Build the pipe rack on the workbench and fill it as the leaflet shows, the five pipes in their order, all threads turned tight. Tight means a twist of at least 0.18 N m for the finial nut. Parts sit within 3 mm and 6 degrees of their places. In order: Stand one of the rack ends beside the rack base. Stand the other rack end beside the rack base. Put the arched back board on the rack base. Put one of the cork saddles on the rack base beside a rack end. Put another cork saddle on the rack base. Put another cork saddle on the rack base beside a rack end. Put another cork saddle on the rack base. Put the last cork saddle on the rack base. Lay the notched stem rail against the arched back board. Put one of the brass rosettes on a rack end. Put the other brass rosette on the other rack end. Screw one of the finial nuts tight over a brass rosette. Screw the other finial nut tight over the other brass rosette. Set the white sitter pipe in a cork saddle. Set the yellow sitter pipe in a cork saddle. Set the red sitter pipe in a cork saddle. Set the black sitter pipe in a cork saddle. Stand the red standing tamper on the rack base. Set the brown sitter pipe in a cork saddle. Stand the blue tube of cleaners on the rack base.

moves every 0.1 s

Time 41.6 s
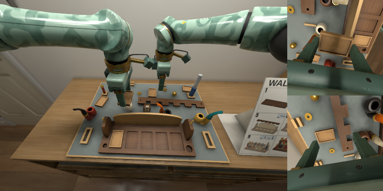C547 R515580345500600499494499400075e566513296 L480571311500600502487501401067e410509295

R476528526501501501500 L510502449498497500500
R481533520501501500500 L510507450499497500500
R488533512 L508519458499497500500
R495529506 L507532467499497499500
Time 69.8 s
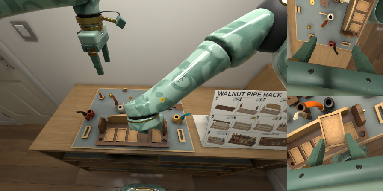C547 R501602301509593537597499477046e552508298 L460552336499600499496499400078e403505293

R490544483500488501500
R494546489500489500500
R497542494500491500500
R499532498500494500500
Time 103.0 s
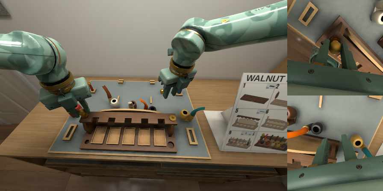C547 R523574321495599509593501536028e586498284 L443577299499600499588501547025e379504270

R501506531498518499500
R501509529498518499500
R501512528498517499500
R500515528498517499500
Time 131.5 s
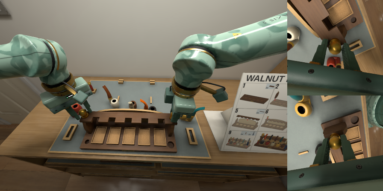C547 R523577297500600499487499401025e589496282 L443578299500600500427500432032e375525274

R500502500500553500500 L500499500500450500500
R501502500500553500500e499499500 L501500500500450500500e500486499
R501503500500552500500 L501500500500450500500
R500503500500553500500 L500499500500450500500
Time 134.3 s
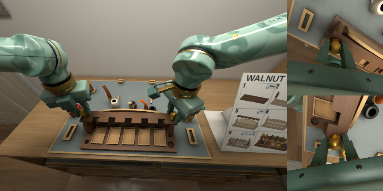C547 R523578297500600499457501590032e589496281 L443578299500600499596500528024e378509271

R500499500500447500500e501498499 L500500499500502500500
R500499500500447500500 L500500499500509500500
R500499499500448500500 L500500499500518500500
R500499499500448501500 L500500500500533500500
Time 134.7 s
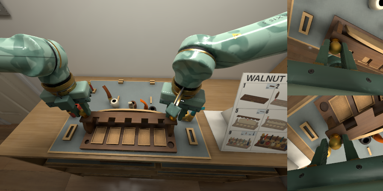C547 R523577296501600499405501531032e589496281 L443578299500600499598500518024e378510271

R500499500500447501500 L500501500500547500500
R500500500500447500500e499499500 L500501500500552500500
R500500500500447500500 L500501500501553500500
R500499500500447500500 L500501500501553500500
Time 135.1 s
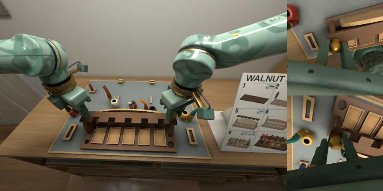C547 R523577297500600499417500444032e589496281 L443578299500600499582500442024e376515272

R500499500500447500500 L500501500500554500500
R500499500500447500500 L499502500500554500500e498509501
R500500499500447500500 L499502500501554500500
R500500499500447500500 L500502500501554500500
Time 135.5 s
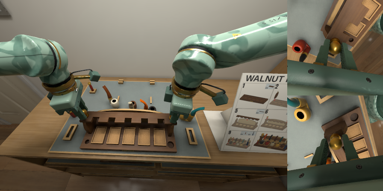C547 R523577297500600499473500404032e589496282 L443579299500600499523499403024e376519273

R500500500500447500500 L500502500501554500500
R500500500500447501500e499499499 L500502500500553500500
R500499500500447500500 L500502500500553500500
R500499500500447500500 L500503500501554500500
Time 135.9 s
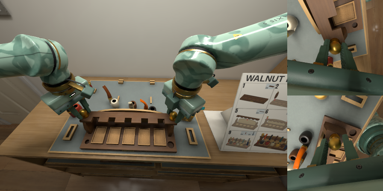C547 R524577297500600500560500420032e589496281 L443578299499600499437499423024e375524274

R500500500500447500500 L500503500501554500500
R500500500500448500500 L500503500500553500500
R500500500500448500500 L500503500500553500500
R500500500500447500500 L500503500500554499500
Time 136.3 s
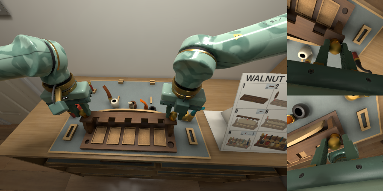C547 R523577297500600500597500477032e589497282 L443578299499600499402499483024e375529275

R500499500500447500500 L500504500500554500500
R500499500500447500500 L500503500500555500500
R500500500500451500500e498497499 L500502499500551500500
R500500500500470500500 L500502499500531500500
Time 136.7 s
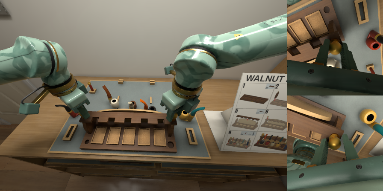C547 R523577297500600500579501561032e589496281 L443579299500600499425500567025e375534275

R500499500500490499500 L500501499500511500500
hold
R500500499500500500500
R500500499
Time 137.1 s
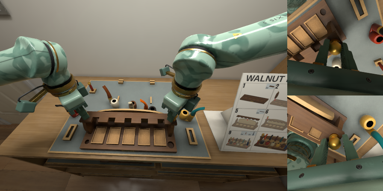C547 R524577297500600500573500568032e589496281 L443579299500600500432500573025e376535275

R500499499500500500468
hold
R500500500
hold
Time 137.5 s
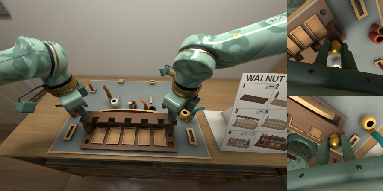C547 R524577296500600499573500569025e589496281 L443579299500600500432500573025e376535275

R500500500500504500500
R500500500500523500500
R500500500500543500500
R500500500500551500500
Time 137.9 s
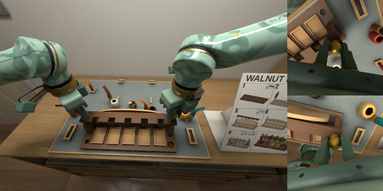C547 R524577297500600499595500531025e589496282 L443579299500600500432500573025e376535275

R500500500500552500500
R500501500501553500500e500500500
R500501500501553500500
R500501500500553500500e501498499
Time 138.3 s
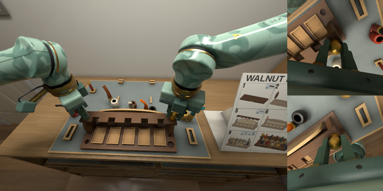C547 R523577296500600500588499453025e589496282 L443579299500600500432500573025e376535275

R500501500500553500500
R500501500500553500500
R500501500500552500500
R500502500500553500500
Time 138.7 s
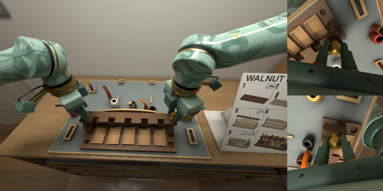C547 R523577296500600499527499404025e589496282 L443579299500600500432500573025e376535275

R501502500501553500500e500498499
R501502500501552500500
R500502500500553500500
R500502500500553500500
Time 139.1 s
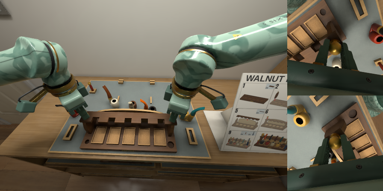C547 R523578297500600500449500414025e589496282 L443579299500600500432500573025e376535275

R500502500500553500500e499499500
R501503500500553500500
R501503499500552500500
R500503499500552500500
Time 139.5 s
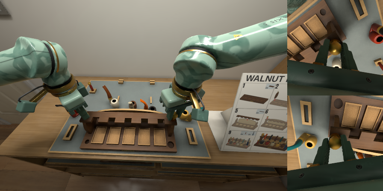C547 R523578297500600500403500477025e589496282 L443579299500600500432500573025e376535275

R500503499499553499500e498499501
R500503500499553500500
R500502500500553500500
R501502499500553500500
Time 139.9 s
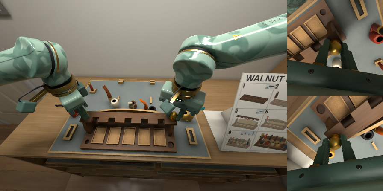C547 R523578297500600500416500555025e589496282 L443579299499600500432500573025e376535275

R500502499500552500500
R500502499500553500500e498499500
R500502500499553500500 L500501500500503500500
R500502500499553500500 L500501500500518500500
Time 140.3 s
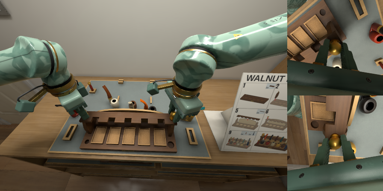C547 R523577297500600500482500598025e589496281 L443579299499600500436500577025e376535275

R500502500500549500500 L500501500500532500500
R500502500500530500500 L500501500500524500500
R500502500500511500500 L500500500500509500500
hold
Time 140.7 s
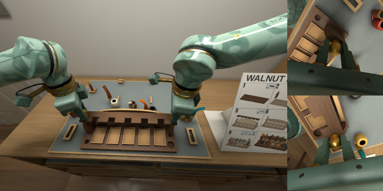C547 R523577297500600500519500598025e589496282 L443579299499600500460500591025e376537275

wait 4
L500501500
hold
hold
R500502500500499500510
R500502500500499500507
hold
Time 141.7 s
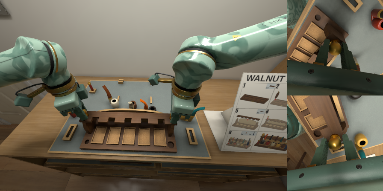C547 R523578297500600500519500598032e589497282 L443579299500600500460500591025e376537275

hold
R500500499500488500500
R500499499500466500500e498497499
R500499500500452500500
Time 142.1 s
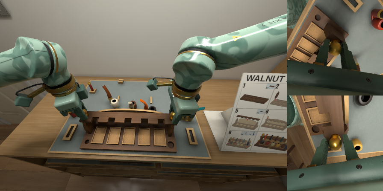C547 R523578296500600500486500599032e589496282 L443579299500600500460500591025e376537275

R500499500500448500500
R500499500500447500500
R500499500500447500500
R500500500500447500500
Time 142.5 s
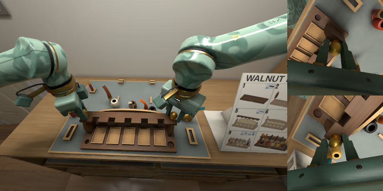C547 R523578297500600499419500558032e589497282 L443579299500600500460500591025e376537275

R500500500500447500500
R500499500500448500500e500498499
R500499500500447500500
R500499500500447500500
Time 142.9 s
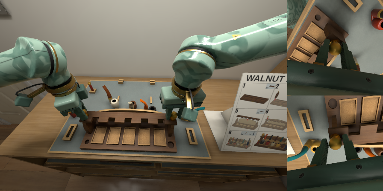C547 R523578297500600499402500481032e589496282 L443579299500600500460500591025e376537275

R500499499500447500500
R500499499500448500500
R500499500500447500500e500498499
R500499500500447500500
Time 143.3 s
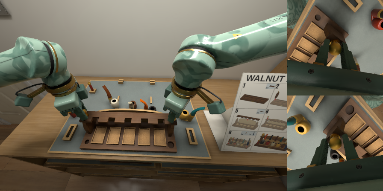C547 R523577296500600500446500416032e589496282 L443579299500600500460500591025e376537275

R500500500500448500500
R500500500500447500500
R500500500500447500500
R500500500500448500500
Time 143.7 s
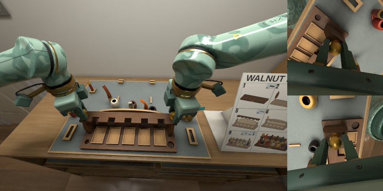C547 R523577297500600500523500403032e589496282 L443579299500600500460500591025e376537275

R500500499500447500500e500498499
R500499499499447500500
R500499500500447500500
R500500500500448500500
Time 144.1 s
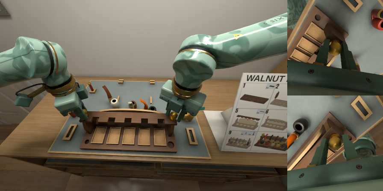C547 R523577296500600500586500449032e589496282 L443579299500600500460500591025e376537275

R500500500500447500500
R500500500500447500500
R500500500500448500500
R500499499500447500500e500498499 L500501500500510500500
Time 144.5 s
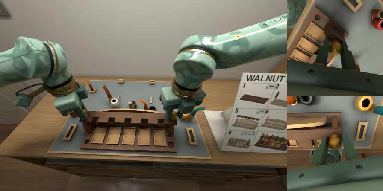C547 R523577297500600500596500527032e589497282 L443579299500600500461500592025e376537275

R500499499500447500500 L500501500500528500500
R500500500500459500500 L500501500500530500500
R500500500500480500500 L500500500500516500500
L500500500500505500500
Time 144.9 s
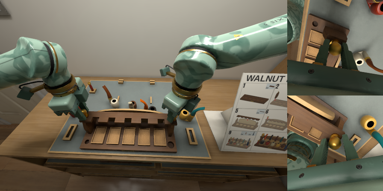C547 R523577296500600500573501569032e590497282 L443579299500600499490501600026e376540276

hold
hold
R500500500500500500468 L500500500500501500510
L500500500500501500509
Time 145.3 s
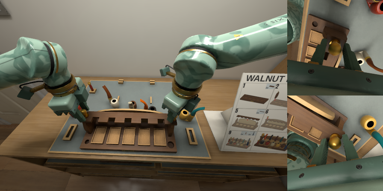C547 R523577296500600500573501569025e590497282 L443580300500600499492501600035e376540276

L500500500500500500500
hold
L500493499
L500482499
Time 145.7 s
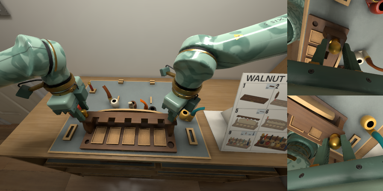C547 R524577296500600500573500569025e590497282 L443577299500600499492501600034e376539276

L501476502500497500500
L504477507500491500500
L507483511500486500500
L508490512500483500500
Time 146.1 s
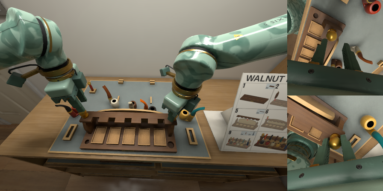C547 R523577297500600500573500569025e590497282 L444569302499600499479500598034e379532278

L508495512500481500500
L507497512500481499500
L507497511500481499500
L507498511500481500500
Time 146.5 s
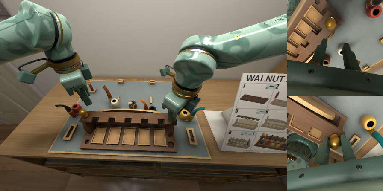C547 R524577296500600500573500569025e590497282 L448568308500600499449501586034e382529282

L506499511501482500500
L506500510501482500500
R500500500500505500500 L506501509500481500500
R500500500500513500500 L506501510500481500500
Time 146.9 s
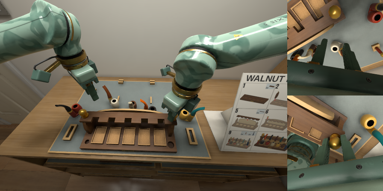C547 R523577297500600500577501564025e590497282 L451568313500600499426501568034e385527284

R500500500500525500500 L506503509500482500500
R500500500500538500500e498497499 L505504508500482500500
R500500500500547500500 L505505508500481500500
R500500500500550500500 L505506508501481500500
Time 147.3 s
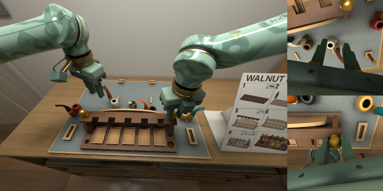C547 R523577297500600500600500509025e589496281 L453570317500600499410500544034e388526287

R500501500500550500500 L505506508501482500500
R500501499500550500500 L505506507500482500500
R500501499500550500500 L504507507500481500500
R500501500500550500500e499499500 L504508506500481500500
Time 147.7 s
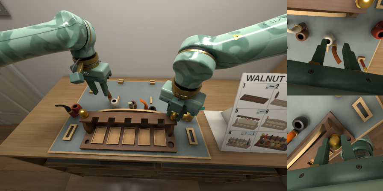C547 R523577296500600500584500446025e589497282 L455573320500600499402500520034e390525288

R500501500500550500500 L504508506500482499500
R500502500500549500500 L503508506500482500500
R501502500500549500500 L503508506500481500500
R501502500500550500500e500500500 L504509505501481500500
